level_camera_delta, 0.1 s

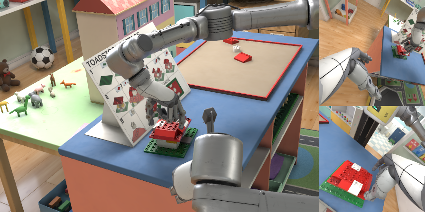R -22 622 1042, 0 100 3, 93 1 -37, 50, tips 11 5 133, 16 97 135, 7 47 80, -11 43 71. L 68 541 682, 49 57 66, 84 -50 -19, 104, tips 9 10 133, 25 -112 135, 6 -113 135, -11 -113 131. Base. Camera 716, -3 48 88, 100 7 0

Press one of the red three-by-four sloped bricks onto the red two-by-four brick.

R519481530500505500501t500500500m500500500r500500500 L500500500 B500500500
